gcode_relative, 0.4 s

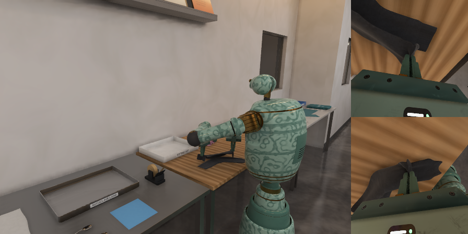R 344 -104 78, 1 0 -100, -82 -58 -1, 4. L 458 131 78, 8 0 -100, -5 100 0, 4. Base. Camera -474 1359 706, 68 -70 -22, -71 -70 -1

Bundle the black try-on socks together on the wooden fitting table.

T1 G91 G1 X-33.0 Y-0.3 Z-17.7 A0.0 B0.0 C0.0 S1.3
T2 G91 G1 X-25.8 Y5.6 Z-19.2 A-0.2 B2.8 C-0.1 S1.7
